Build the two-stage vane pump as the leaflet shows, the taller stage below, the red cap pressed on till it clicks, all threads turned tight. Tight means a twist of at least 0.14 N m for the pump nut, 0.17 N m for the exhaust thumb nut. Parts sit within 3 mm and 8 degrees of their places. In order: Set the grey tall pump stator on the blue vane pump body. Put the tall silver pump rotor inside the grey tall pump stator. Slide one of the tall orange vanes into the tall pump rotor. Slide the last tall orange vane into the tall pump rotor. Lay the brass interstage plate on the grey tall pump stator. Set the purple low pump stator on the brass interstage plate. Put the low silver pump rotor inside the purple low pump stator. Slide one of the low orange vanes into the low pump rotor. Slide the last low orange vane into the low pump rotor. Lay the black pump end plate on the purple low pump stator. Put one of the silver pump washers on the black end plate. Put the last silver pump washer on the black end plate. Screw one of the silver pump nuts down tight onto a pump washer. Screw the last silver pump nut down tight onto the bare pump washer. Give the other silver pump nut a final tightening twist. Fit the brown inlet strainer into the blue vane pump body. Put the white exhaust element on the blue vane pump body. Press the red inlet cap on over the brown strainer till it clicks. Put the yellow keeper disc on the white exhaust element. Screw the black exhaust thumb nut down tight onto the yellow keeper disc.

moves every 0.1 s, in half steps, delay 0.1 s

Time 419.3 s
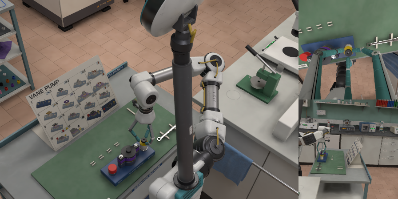C546 R509817495500600500598500520031t500478700i519511699m481510700e580750547

R500498497500352500500e499526508
R500498497500352500500
R500498497501352502500
R500498497500352500500e497532508
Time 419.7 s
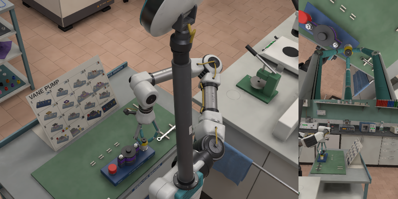C546 R509817495500600500552500586031t500478700i519511699m481510700e578754548

R500498497500352500500
R500498497500352500500e501526507
R500498497500352500500
R500498497500354500500
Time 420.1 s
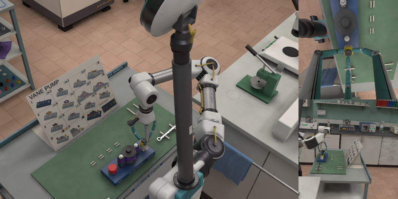C546 R509817495500600500472500596031t500478700i519511699m481510700e576758550

R499498496500354500500e494526505
R499498496500352500500
R499498496500352500500
R500502497500352500500e494532505
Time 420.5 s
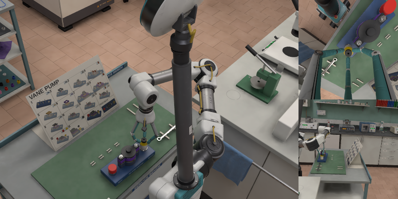C546 R509817495500600500411500545031t500478700i519511699m481510700e575762551

R499504498502378499500t500505500i496498500m506497499
R500502497501420502500
Rt500505500i496498500m505498500
Rt500501500i496498500m500501500
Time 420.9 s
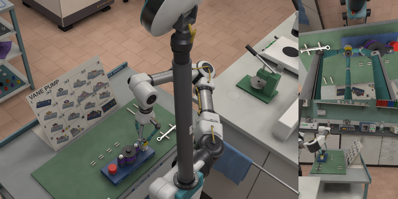C546 R509817495500600500403500477023t500482700i516509699m485508699e573766551

Ri496497500
Rt500505498i496497498m506497498
Rt500509497i491494496m513493496
Rt500509497i491494496
R500498497502524499500t500510497i488493495m513493495
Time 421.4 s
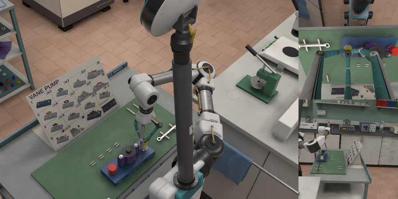C546 R509817495499600500404499471020t500484699i514508699m485508699e573766552

R500498497502568499500e512488498
R500498497500610500500
R499498496500634500500e521480497
R500498497500642500500
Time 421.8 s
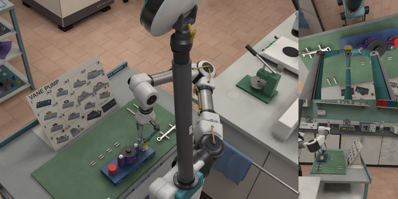C546 R509817495500600500400500499019t500484699i514508699m486508699e573764551

R499498496500646500500e519476494
R500498497500648500500
R500498497500648500500
R500498497501648502500e520482496
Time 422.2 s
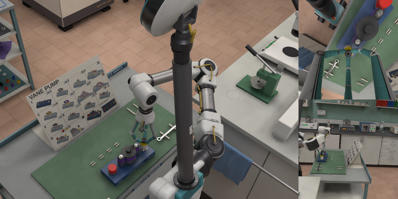C546 R509817495500600500438500578019t500484699i514508699m486508699e575760550

R500498497501648502500
R500498497501648502500i486495495m511492496e522480495
R500498497500648500500
R500498497500648500500e519476492
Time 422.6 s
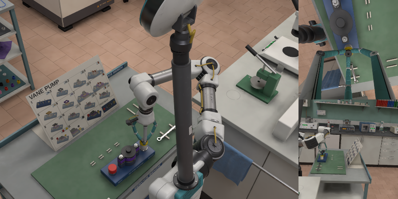C546 R509817495500600500505500600019t500484699i514508699m487508699e577757549

R500498497500648500500
R500498497500648500500
R500498497501648502500e519478492
R500498497500648500500i487494496
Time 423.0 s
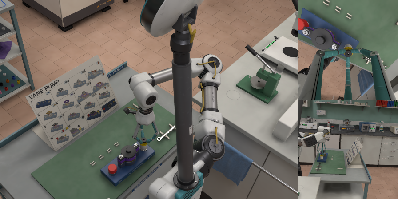C546 R509817495500600500577500564019t500484699i514508699m486507699e578753548

R500498497500648500500
R500498497500648500500e519478492
R500498497500648500500
R502498496501648502500
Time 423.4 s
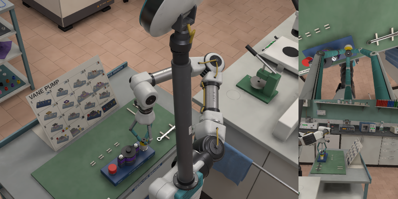C546 R509818495500600500599500488019t500484699i513508699m486507699e580749547

R502498496500648500500e515476487
R502498496500648500500
R500498497500648500500i487493495m513493495
R500498497500648500500e514478488
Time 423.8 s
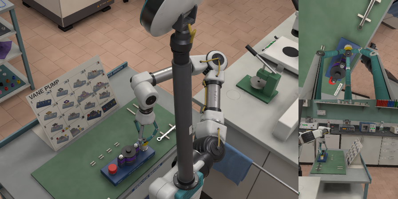C546 R509818495500600500558500419019t500484699i513508699m486507699e582744545

R500498497500648500500t500511496i485492494m515492494
R500498497500648500500t500509498i487494496m512493496e514474485
R500498497500648500500
R500498497500622500500
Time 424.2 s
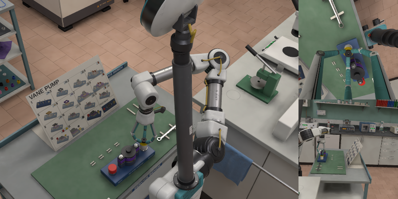C546 R509818495500600500480500402019t500484699i513508699m486507699e583740542

R500498497500580500500t500509497i487494495
hold
hold
hold
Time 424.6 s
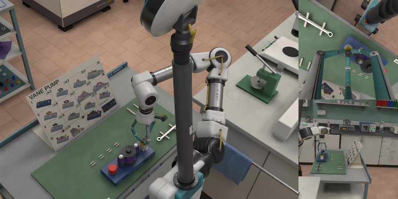C546 R509818495500600500433500426019t500484699i513508699m486507699e584737541

hold
Rt500506498i490495497m509495497
Rt500502499i497498499m503498499
Rt500499500i501500500m499500500
Rt500499500i501501500m499501500
Rt500499500i501501500m499501500
Rt500498500i502501500m498501500
Rt500497500i503502500m497501500
Rm498501500
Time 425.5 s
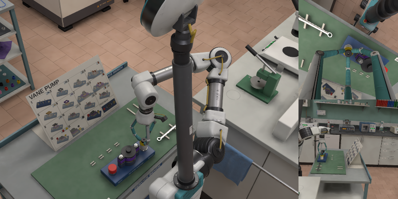C546 R509818495500600500431500427024t500482699i516510700m484509700e584737541

Rt500498500m499501500
Ri501500500
R499498496500492500500
R499494496500452500500m500501500e504510505
R500492497500408500500
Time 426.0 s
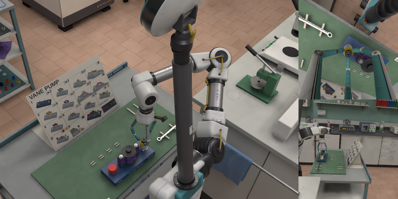C546 R509818495500600500432500427030t500479699i519511700m482510700e584737541

R500494497500374500500
R500496497500358500500e497532515
R500498497502350499500
R500498497503348500500
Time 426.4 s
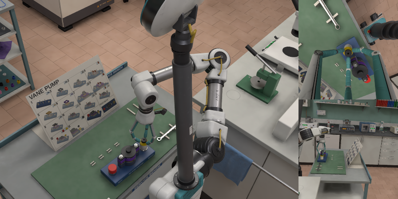C546 R509817495500600500484500401030t500479699i519511700m482511700e583740543

R500498497500348500500e497534515
R500498497500348500500
R500498497500348500500
R500498497500348500500e498532513
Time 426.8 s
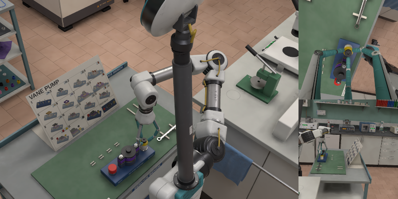C546 R509817495500600500563500423030t500479699i519511700m482511700e582745545

R500498497500348500500
R500498497500348500500
R499498496500348500500e496530511
R500498497500348500500
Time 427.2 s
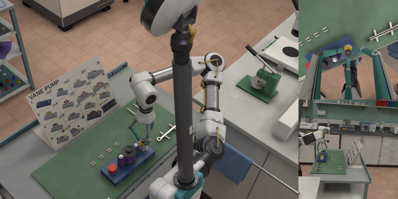C546 R509817495500600500600500496030t500479699i519511700m482511700e580749547

R500498497500348500500e498524507
R500496497501350502500
R500498497500350500500
R499498496500348500500e496530511
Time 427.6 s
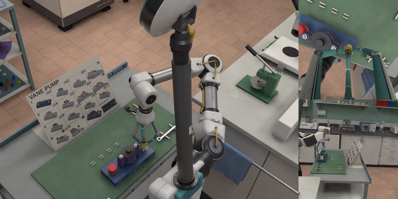C546 R509817495500600500569500572030t500479699i519511700m482511700e578753548

R500498497500348500500
R500498497500348500500
R502502496500348500500e495530507
R500504497500356500500t500502500i497498500m503498500
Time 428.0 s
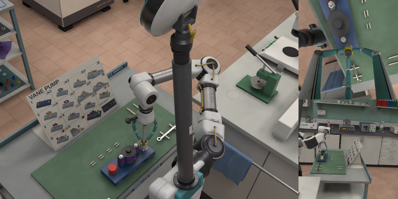C546 R509817495500600500492500600030t500479699i519511700m482511700e577758550

R499502496500394500500t500504500i496497500m504497500
R500500497t500504500i496497500m504497500
Rt500504500i495498500m505497500
Rt500501500i495498500m501500500
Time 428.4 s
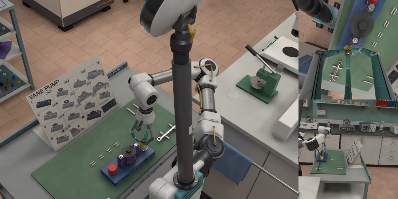C546 R509817495500600500434500575023t500482699i515509700m485508700e575761551

Rt500504499i494496498m506497498
Rt500509497i488492495m513493495
Rm513493495
R500498497500506500500t500509497i488493495
R499498496500544500500e510490497
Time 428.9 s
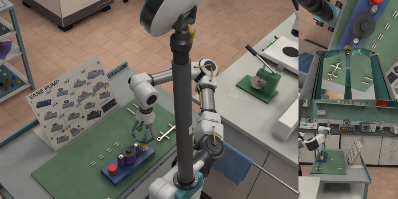C546 R509818495500600500432500573019t500484699i514508700m486507699e575761551

R499498496500590500500
R500498497500624500500i487493495m513493495
R500498497500638500500t500509497i486493495e517482496
R500498497500644500500
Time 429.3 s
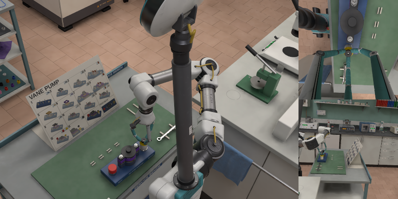C546 R509818495500600500472500596019t500484699i514507699m487508699e576759550

R500498497500646500500
R500498497500648500500i486494495e518478490
R500498497500648500500t500508498i487494495m511493496
R500498497502648499500
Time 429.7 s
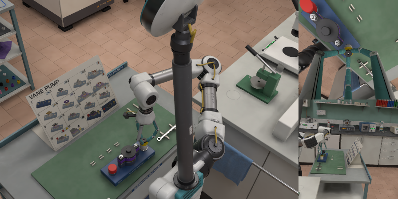C546 R509818495500600500551500586019t500484699i514507699m487508699e578756549

R500498497500646500500e519478492
R500498497500646500500
R500498497501648502500
R500498497502648499500e512476490
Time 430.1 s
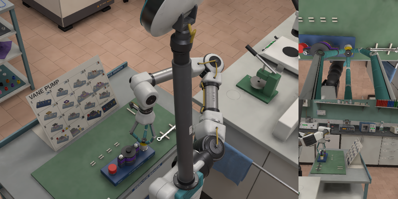C546 R509818495500600500598500522019t500483699i514507699m487508699e579751548

R500498497502648499500
R500498497500646500500t500509497i487496495
R500498497500646500500m510491495e519480492
R500498497500648500500
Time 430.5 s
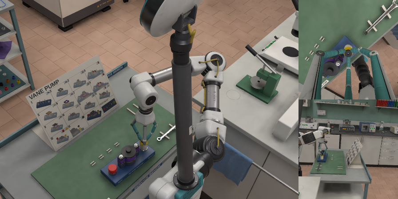C546 R509818495500600500583500444019t500484699i515506699m487509699e581747546

R500498497500648500500i486498496m510489496
R500498497500648500500e515476487
R500498497500644500500i484499495m510488495
R499498496500632500500t500509497i482499495m512486494
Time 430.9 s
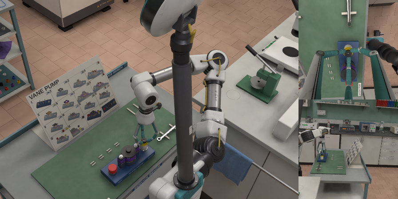C546 R509818495500600500515500401019t500484698i515504699m488510699e582743544

R499498496500620500500t500511497i479500494m512482493
R499496496500610500500i478502494m512480493e511480488
R500496497500600500500t500511496i477504493m510479493
R500496497500572500500i477505494
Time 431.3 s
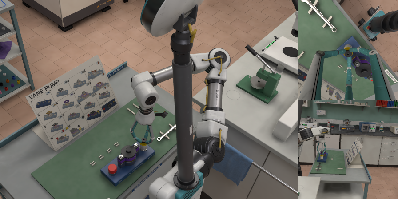C546 R509818495500600500451500413019t500484699i515502699m489511699e583739542

hold
hold
R500498497
hold
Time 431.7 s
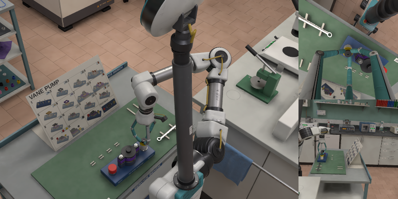C546 R509818494500600500432500426019t500483698i513506699m490512699e584737541

hold
Rt500507498i490500497m506491497
Rt500501500i501500500m500501500
Rt500499500m499500500
Rt500498500i501501500m498500500
